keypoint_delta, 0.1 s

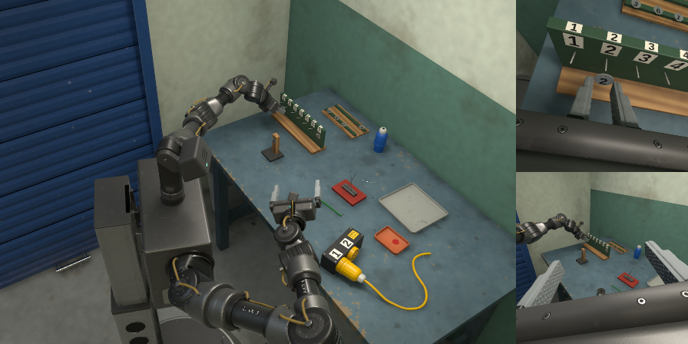R 140 1083 1064, 14 7 99, 95 -30 -11, 110. L 139 1444 1906, 59 71 38, 54 0 -84, 24. Base. Camera 1531, 2 69 72, 100 -3 0

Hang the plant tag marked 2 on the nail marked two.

R500500500 L504502503497501503502501495
